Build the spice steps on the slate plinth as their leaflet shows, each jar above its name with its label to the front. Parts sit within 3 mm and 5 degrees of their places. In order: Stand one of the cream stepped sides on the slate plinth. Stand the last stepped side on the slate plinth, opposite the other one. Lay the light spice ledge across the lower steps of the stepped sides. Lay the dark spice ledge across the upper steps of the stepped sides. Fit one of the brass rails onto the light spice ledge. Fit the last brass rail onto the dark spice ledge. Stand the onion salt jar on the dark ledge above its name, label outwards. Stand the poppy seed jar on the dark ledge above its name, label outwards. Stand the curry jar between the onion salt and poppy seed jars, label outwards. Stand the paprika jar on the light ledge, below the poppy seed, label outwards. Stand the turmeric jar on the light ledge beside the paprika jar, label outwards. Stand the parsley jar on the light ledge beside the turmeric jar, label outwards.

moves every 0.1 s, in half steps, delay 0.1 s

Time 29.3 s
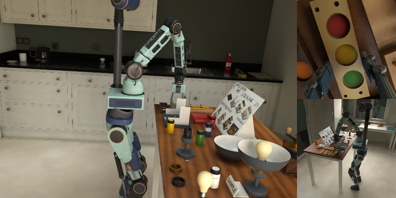C517 R561654704500600499599500488057e538509665

hold
hold
R500484500
R500466500
R500444500
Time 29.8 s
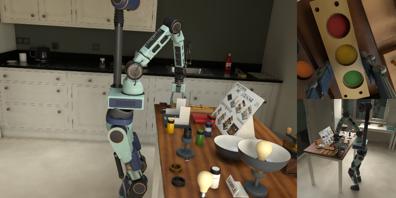C517 R561652704500600499599500488057e537508665

R500430500
R500418500
R500412500
R501408498
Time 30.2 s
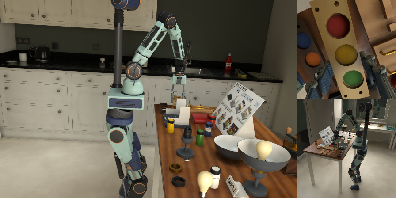C517 R561637704500600499599500488057e528501659

R500408500
R498412499
R500418500
R500438500
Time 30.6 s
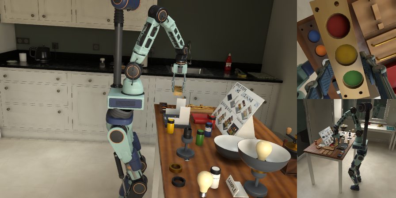C517 R560617704500600500599500488057e514494654

R500458500
R500480500
hold
hold
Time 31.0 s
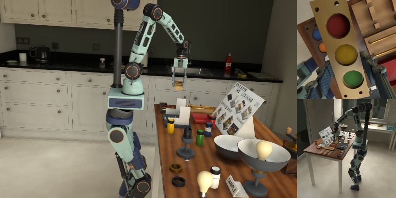C517 R560609704500600500599500488057e507491654

hold
hold
B499497500
B497492499
B495486499
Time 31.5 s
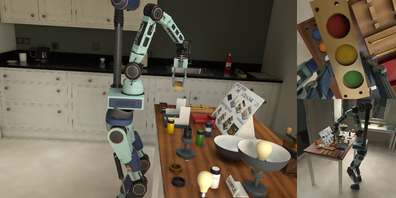C517 R560609703500600499599500488057e507492653

B493481499
B491476499
B489472498
B488468498
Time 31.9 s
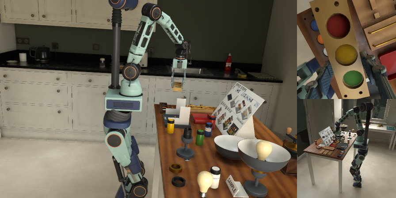C517 R558609694500600499599500488057e504492645

B487466497
B487464497
B487464498
B487465498
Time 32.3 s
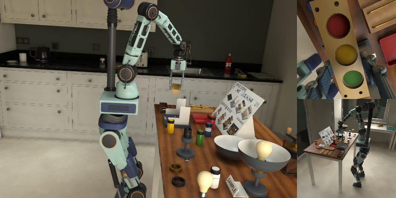C517 R553609678500600500599500487057e499492630

B487466498
B488468498
B490471498
B491475498
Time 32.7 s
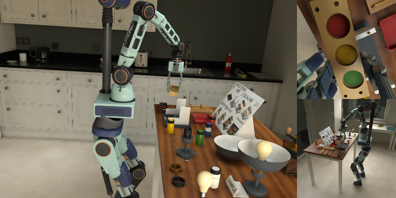C517 R548609663500600500599500486057e494492615

B492480498
B494485499
B497490500
hold
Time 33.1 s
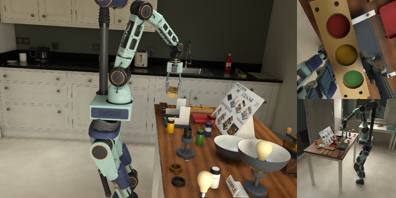C517 R546609654500600500599500486057e491492605

hold
hold
hold
hold
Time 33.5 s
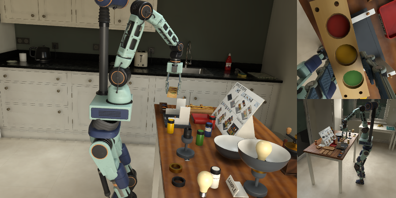C517 R546609654500600499599500486057e491492605

R499508487500494500500
R499520476500488500500
R497542463500480500500
R496562457500478500500
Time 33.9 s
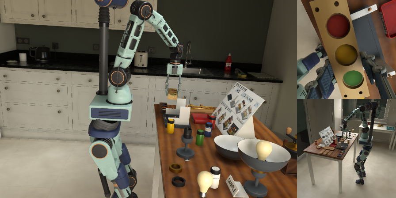C517 R545613650500600500600500492057e491492604

R497578472501484498500
R499580490
R500568500
R499544502
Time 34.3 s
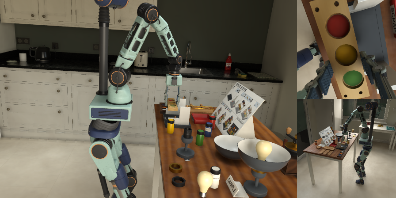C517 R545629645500600500600500502057e500495603

R500520500
R500504500
hold
hold
R504504498
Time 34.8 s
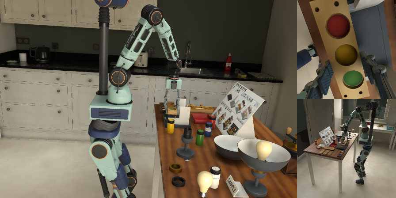C517 R545633645501600500600499502057e505497604

R508510495
R509512496
R507510497
R503514499500500500500
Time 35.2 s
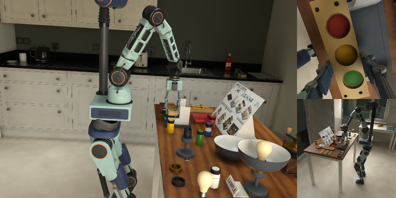C517 R546635644500600500600500502057e507498604

R500520500
R500520500
R500516500
R500510500
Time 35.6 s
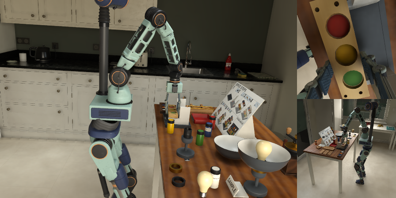C517 R546639644500600500600500502057e510499604

hold
hold
R500502500500500500517
hold
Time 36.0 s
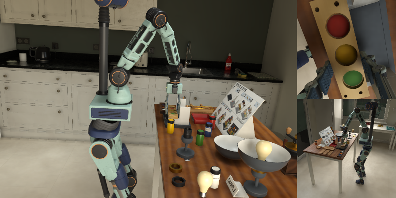C517 R546640644500600500600500502057e511500605

hold
hold
R500492500
R500476500
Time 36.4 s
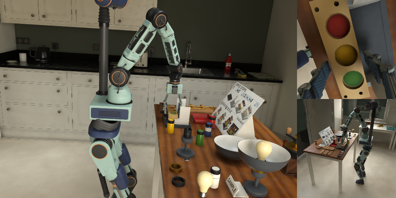C517 R546640644500600500600500502074e511500605

R500458504500500500510
R499446509
R495438530
R488434564
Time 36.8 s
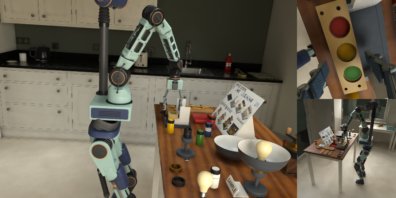C517 R546632645500600500600500502083e505497603

R485436592
R480448606499502502500
R481466609
R483488598502502501500
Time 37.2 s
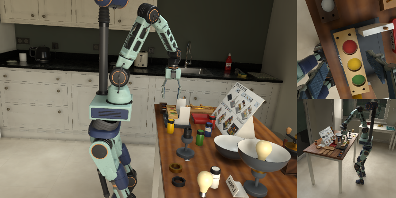C517 R544619663500600499600500501084e501495608

R486518586
R488550575
R488574575
R488588580
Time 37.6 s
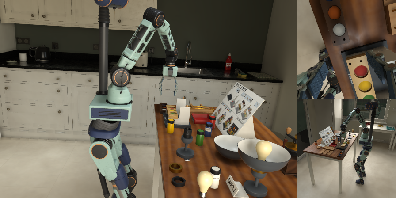C517 R541622682500600499600500500084e510501618

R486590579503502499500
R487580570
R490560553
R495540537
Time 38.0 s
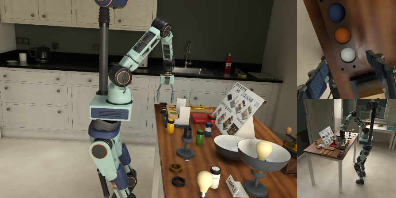C517 R538640698499600499600501499084e520513635

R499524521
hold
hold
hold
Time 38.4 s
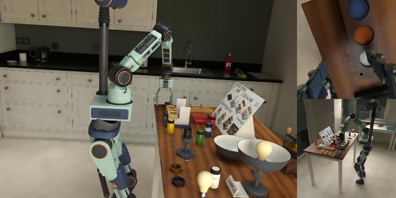C517 R537647704500600500600500500084e522518640

R500500500
R507492504e506502494
R520478510e510504492
R540478518
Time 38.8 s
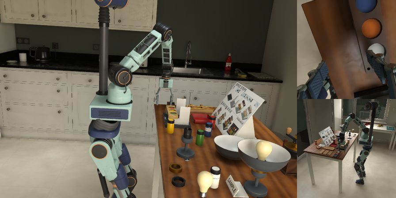C517 R538646704500600500600500500084e522518640

R557492526
R556508528
R544520521
R523520512
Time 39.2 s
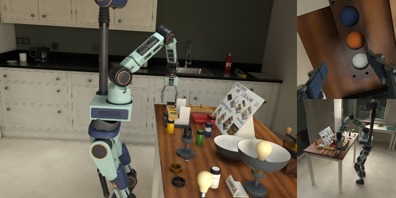C517 R548644709499600500600501500084e526523641

R508512505
hold
R500498500
hold
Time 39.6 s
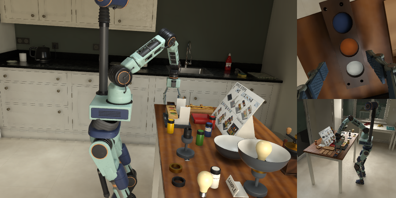C517 R551647710500600500600500500084e528526642

R503510502
R510528506
R512538507
R507536504
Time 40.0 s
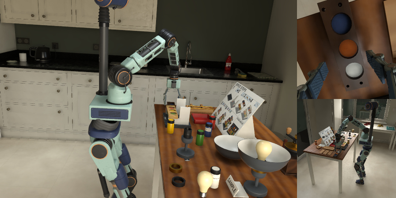C517 R552649711500600500600500500084e529528643

R504524500
R501512498
hold
hold
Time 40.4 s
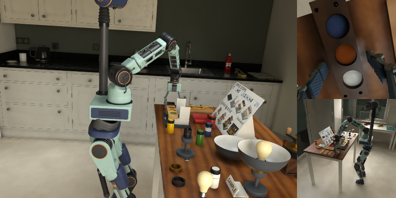C517 R554655711500600500600500500084e530532645

R500500500498500499463
hold
hold
hold
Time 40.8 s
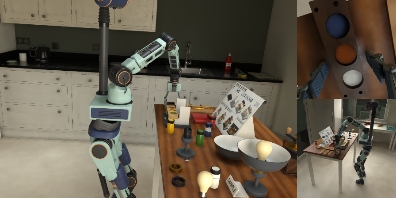C517 R553655711500600499600500500076e530532646

hold
hold
hold
hold
